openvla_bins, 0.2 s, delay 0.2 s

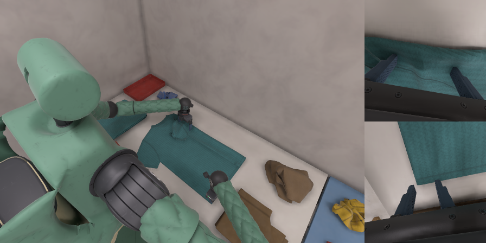R 172 418 1087, 0 68 73, 66 -55 51, 40. L 19 23 1494, 0 68 73, 65 55 -52, 108. Base. Camera 1124, 0 -68 -73

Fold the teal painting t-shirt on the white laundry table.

128 128 128 128 128 128 92 120 120 107 130 142 141 225 128 128 128
